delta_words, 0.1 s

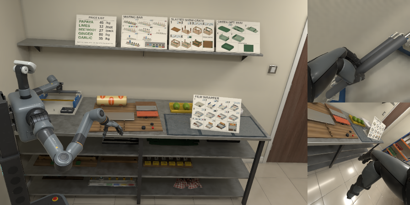R -237 945 1424, 0 100 -1, 81 0 59, 96, tips 17 -13 122, 29 106 123, 6 107 125, -18 107 121. L -891 1019 2276, -2 98 17, 6 17 -98, 21, tips 18 -26 123, 25 -65 124, 6 -64 124, -14 -63 121. Base. Camera 1131, 2 43 90, 100 -6 0

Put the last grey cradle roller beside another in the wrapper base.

R near 1t500500500r500500500 L right 1 down 1 near 2 tipaway 0 close 15t502468487i499517494m500511495r500506498 B500500500
